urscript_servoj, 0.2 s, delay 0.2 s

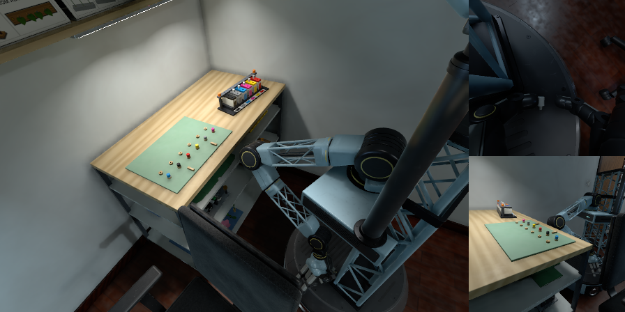R joints -21 108 19 133 3 -46 -53, 5 208 311, -33 19 -93, 37 93 6, 27, tips 0 -26 158, 30 124 157, 0 24 160, -30 125 157. Torso joints 366. Base. Camera -128 684 1606, 60 -38 -70, -61 -79 -9
servoj([-0.3651, 1.8834, 0.3297, 2.3151, 0.0461, -0.8046, -0.9313])
rq_move(210)
set_thumb([0.000, -0.026, 0.158])
set_index([0.030, 0.124, 0.157])
set_middle([0.000, 0.024, 0.160])
set_ring([-0.030, 0.125, 0.157])
set_torso([0.366])
set_base([0.000, 0.000, 0.0000])

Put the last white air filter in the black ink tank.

servoj([-0.4191, 1.8694, 0.3649, 2.3090, 0.1290, -0.8335, -0.9250])
set_thumb([0.000, -0.026, 0.159])
set_index([0.030, 0.124, 0.158])
set_base([0.000, 0.000, -0.0002])
